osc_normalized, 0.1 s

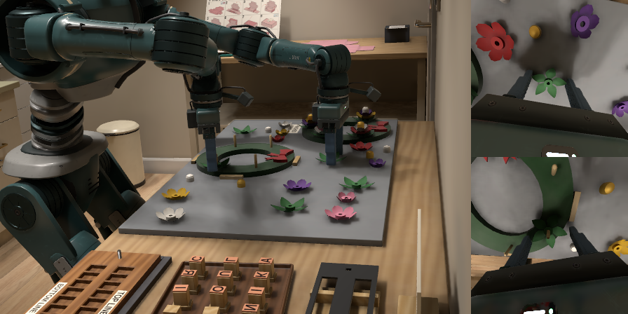R 299 -12 41, 0 0 -100, 29 -96 0, 76. L 556 75 28, 0 0 -100, -10 -99 0, 66. Base. Camera 702 -1291 453, -25 92 -29, 97 24 -7

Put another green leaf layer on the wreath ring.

[0.000, 0.000, 0.018, 0.000, 0.001, -0.007, -0.39, 0.000, 0.000, 0.000, 0.000, 0.000, 0.000, -0.20, 0.000, 0.000, 0.000]
